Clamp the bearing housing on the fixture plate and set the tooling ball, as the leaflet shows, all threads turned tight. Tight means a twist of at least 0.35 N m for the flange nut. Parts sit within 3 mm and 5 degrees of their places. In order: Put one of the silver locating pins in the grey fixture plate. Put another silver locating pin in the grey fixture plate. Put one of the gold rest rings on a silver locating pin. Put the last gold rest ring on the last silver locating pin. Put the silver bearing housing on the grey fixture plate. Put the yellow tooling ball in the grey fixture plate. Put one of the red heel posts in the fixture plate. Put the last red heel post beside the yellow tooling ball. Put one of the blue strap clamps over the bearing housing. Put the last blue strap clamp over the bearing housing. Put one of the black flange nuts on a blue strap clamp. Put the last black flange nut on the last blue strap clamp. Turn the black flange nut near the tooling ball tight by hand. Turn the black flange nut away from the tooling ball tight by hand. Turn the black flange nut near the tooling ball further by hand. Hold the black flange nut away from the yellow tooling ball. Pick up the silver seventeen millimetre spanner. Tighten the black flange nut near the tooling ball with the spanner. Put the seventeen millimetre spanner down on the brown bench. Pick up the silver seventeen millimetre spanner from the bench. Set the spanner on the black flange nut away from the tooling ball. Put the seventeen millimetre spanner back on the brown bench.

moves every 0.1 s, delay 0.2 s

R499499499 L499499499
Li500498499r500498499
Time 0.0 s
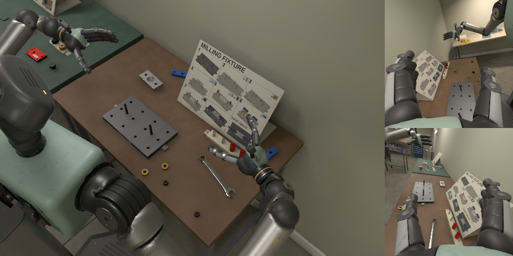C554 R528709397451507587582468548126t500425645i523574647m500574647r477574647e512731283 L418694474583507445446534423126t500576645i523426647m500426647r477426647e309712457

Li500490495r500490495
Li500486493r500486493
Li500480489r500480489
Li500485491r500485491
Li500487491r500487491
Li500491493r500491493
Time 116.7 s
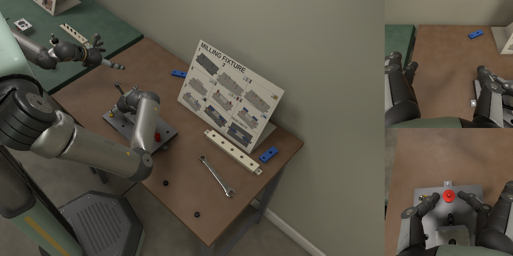C554 R420775484454572551570494571036t500472645i523603629m500526647r477602630e456714373 L410746524555564553567504426126t500570646i523404635m500427647r477405635e299697520

R500498499 Li500498498
R500491499501502499500 Lr500498498
R500482498502504497500
R501474496502506495500 Li500498498
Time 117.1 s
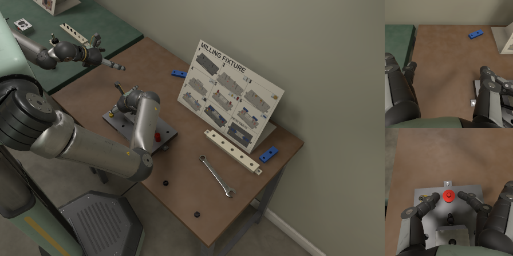C554 R420774484454572552570494571036t500472645i523603629m500526647r477603629e456714373 L410746524555564553567503426126t500576645i523398630m500426647r477398630e299697520

R504470491503509495500
R513471480504516495500e502499462
R523477468504524496500
R529482460504528497500
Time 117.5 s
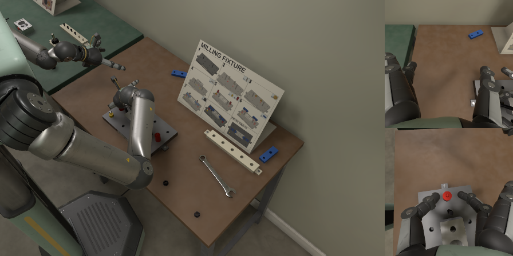C554 R422763482466573560578487561036t500472645i523603629m500526647r477603629e456714366 L410746524555564553567503426126t500576645i523399631m500426647r477397629e299696520

R532485457504530497500
R534486456504532497500
R534488457504531498500e479490444
R535489457504531498500e478489451
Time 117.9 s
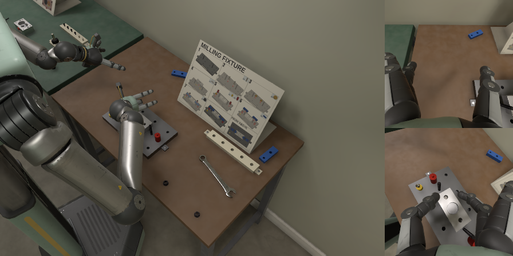C554 R435755465498570571595480522036t500472645i523603629m500526647r477603629e453714340 L410746524555564553567503426126t500576645i523399631m500426647r477397629e299696520

R535489457504530498500e475492460
R536491455504530499500e474495468
R536492456504529500500e476497477
R537494455504528500500e478499483
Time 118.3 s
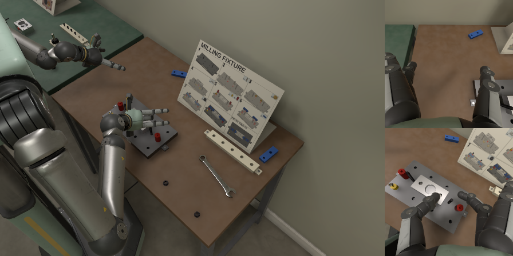C554 R451749447531566569595479477036t500472645i523603629m500526647r477603629e443709319 L410746524555564553567504426126t500576645i523399631m500426647r477397629e299696520

R538495455504527501500e481499487
R539496456504527502500e487497489
R538497457504526502500e493496491
R535497459504523502500e497494491
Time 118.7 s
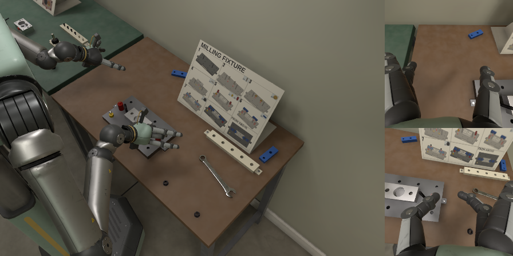C554 R468746427555564555578485439036t500472645i523603629m500526647r477603629e435707309 L410746524555564553567504426126t500576645i523399631m500426647r477397629e299697520

R532498463504521503500
R528498469503518502500
R523498474502515502500
R517498481502511501500
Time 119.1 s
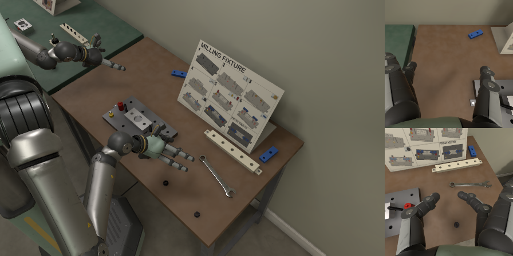C554 R483745411567564538555493417036t500472645i523603629m500526647r477603629e435703304 L410746524555564553567504426126t500576645i523399631m500426647r477397629e299697520

R511498487501507500500
R505499493500504500500
hold
R499500499500500500500
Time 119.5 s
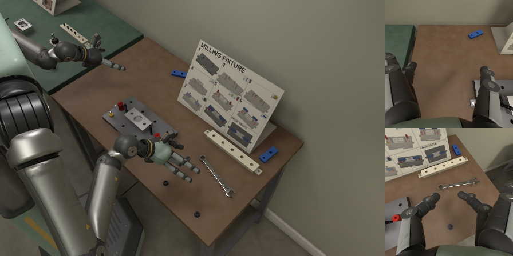C554 R489745403571564530542496409036t500472645i523603629m500526647r477603629e435701303 L410746524555564553567504426126t500576645i523399631m500426647r477397629e299697520

hold
R499499500
hold
hold
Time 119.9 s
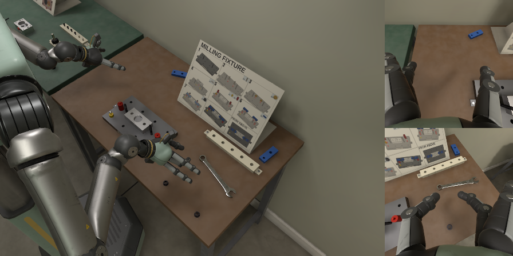C554 R490745403571564530542496409036t500472645i523603629m500526647r477603629e435701303 L410746524555564553567504426126t500576645i523399631m500426647r477397629e299697520

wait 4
B501499501
B504492506
R499500500 B510480514
B517467523
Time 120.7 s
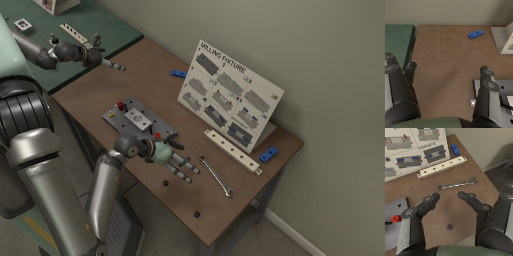C554 R490745404571564530542496409036t500472645i523603629m500526647r477603629e435701303 L410746524555564553567504426126t500576645i523399630m500426647r477397629e299697520

R505502496 B523457531
B527451535
B528449537
B526451536
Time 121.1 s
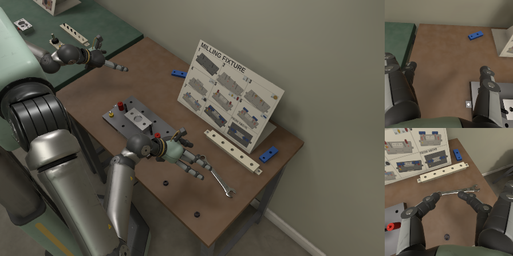C554 R504745406568564535549496413036t500472645i523603629m500526647r477603629e463701301 L416746519551564557573503431126t500576645i523399630m500426647r477397629e308697504

B523457532
B518467524
B512479516
B504492507
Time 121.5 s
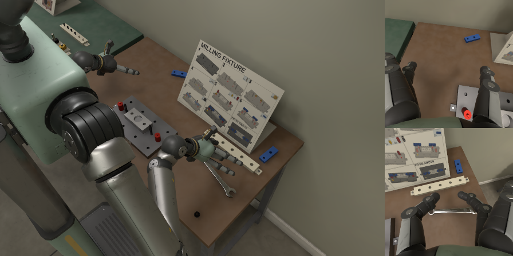C554 R523745410564565542557496418036t500472645i523603629m500526647r477603629e486701302 L425746514545564562579504439126t500576645i523399630m500426647r477397629e315697492

hold
hold
hold
hold
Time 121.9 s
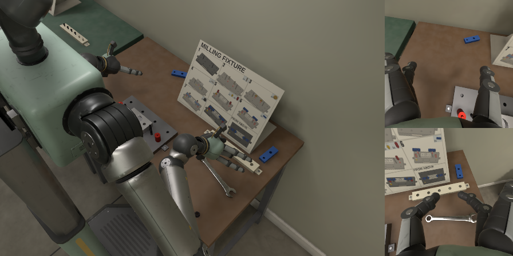C554 R528745412563564543559496420036t500472645i523603629m500526647r477603629e494702302 L426746514543564563581504441126t500576645i523399630m500426647r477397629e317696488

hold
hold
hold
hold
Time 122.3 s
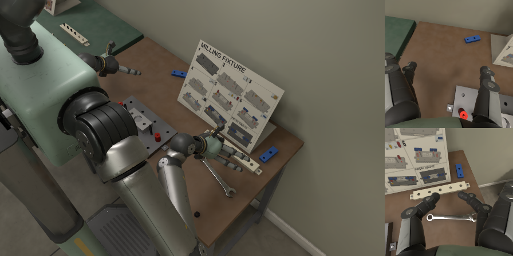C554 R527745412563564543559496420036t500472645i523603629m500526647r477603629e494701302 L426746514543564563581504441126t500576645i523399630m500426647r477397629e318697487

hold
L506501503499500499500t500498500i500499499m500501500
L515504507498500498500t500495500m500505500
L523507510497499496500t500492500m500508500
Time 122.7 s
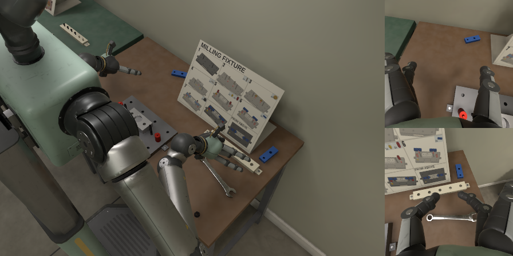C554 R527745412563564543559496420036t500472645i523603629m500526647r477603629e494701302 L426746514544564563581504441126t500576645i523399630m500426647r477397629e318697487

L528508513495499495500t500490499m500510499
L535510516493499495500t500490499m500510499
L539513519492498495500t500492499m500509499e527531488
L542516520490496498500t500493499m500504500e541545477
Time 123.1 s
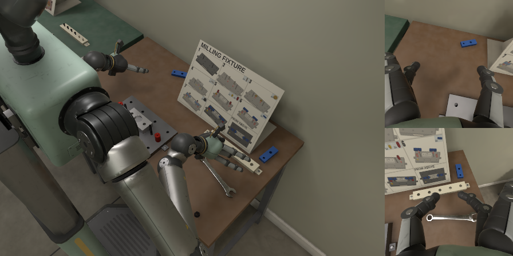C554 R528745412563564543559496420036t500472645i523603629m500526647r477603629e494701302 L436749519546565561581497442115t500568646i523399631m500435647r477397629e321699489

L542518520489495501500t500498501m500506501
L543520521487494506500t500505500m500502501
L545522521484493510500t500502500m500501500
L544523520483492512500t500497500e598520480
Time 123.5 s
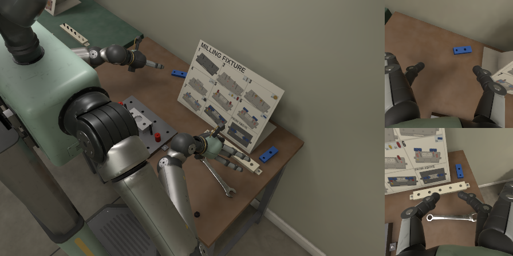C554 R527745412563564543559496420036t500472645i523603629m500526647r477603629e494701302 L454756528545571554584487448099t500559645i523399631m500443646r477397629e339715482

L542524517483492514500t500490501i500499499m500513501r500502502e595501491
L537521513485493514500t500479501i500502501m500531499r500505504e582485505
L530517512488494512500t500499500i500498498m500499500r500499500
L519515509491495510500t500504499i500496496m500488499
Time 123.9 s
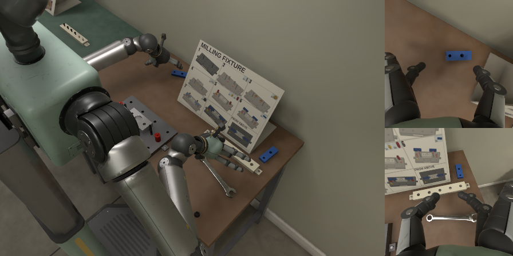C554 R528745412563564543559496420036t500472645i523603629m500526647r477603629e494701302 L473767537525589538592491461095t500559646i523400631m500446647r477398629e379724474

L507514504494497507500i500495495
L500509501497498504500i500497498r500499499
L498503500t500501499
Li500496496
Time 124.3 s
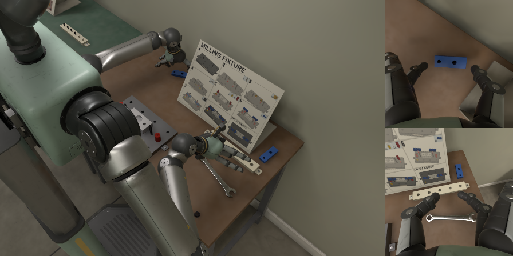C554 R528745412563564543559496420036t500472645i523603629m500526647r477603629e494701302 L483775541508596526595500469092t500557646i523401633m500447647r477398629e401715479

hold
Li500498498
hold
hold
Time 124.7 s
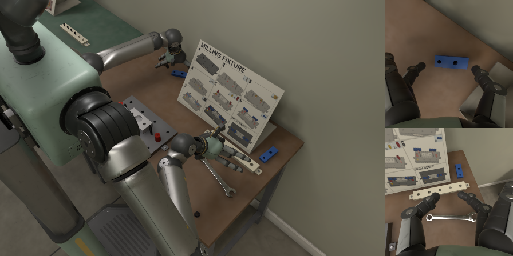C554 R528745412563564543559496420036t500472645i523603629m500526647r477603629e494701302 L483775541507597525595501470095t500557645i523398630m500445647r477398629e402714480

L499500500
L501505501
L503511501500501500500
L503513501
L501513500
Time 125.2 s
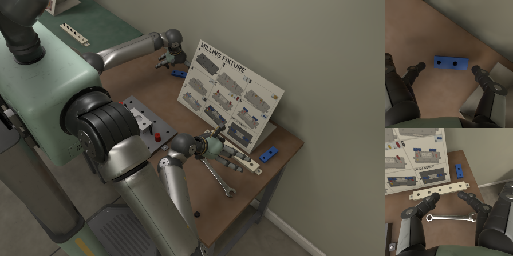C554 R528745412563564543559496420036t500472645i523603629m500526647r477603629e494701302 L483777541507597525595501469095t500557645i523397629m500444647r477398629e403713481

L500511499
L499508500
L498503500
hold
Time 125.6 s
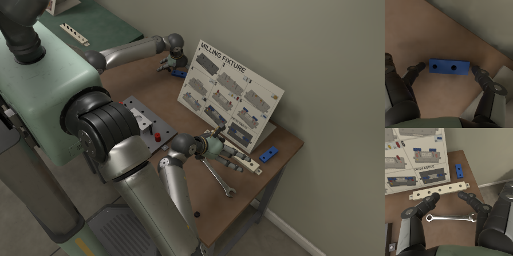C554 R528745412563564543559496420036t500472645i523603629m500526647r477603629e494701302 L484783541506597525595502469095t500557645i523397629m500444647r477398629e404712481

hold
Lt500498500m500502500
Lt500494500m500505500
hold
Lm500505500
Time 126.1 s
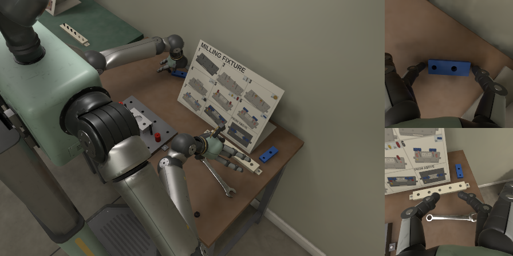C554 R528745412563564543559496420036t500472645i523603629m500526647r477603629e494701302 L484784541507597525595501469093t500557645i523397629m500446647r477398629e404712481

Lm500505500
Lm500505500
Lt500497500m500505500
Lt500496500m500501500
Lt500495500
Lt500495500m500499500
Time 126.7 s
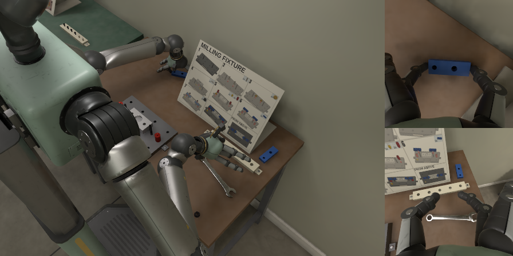C554 R528745412563564543559496420036t500472645i523603629m500526647r477603629e494701302 L484784541507597525595501469083t500553645i523397629m500452646r477398629e404712481

Lt500498501i500501501m500505500r500500501
Lt500495501i500505504m500511500r500504504
Li500506505r500506505
Lt500494500i500506505m500510500r500508506
Lt500493500i500506505r500507505
Li500506505r500507505
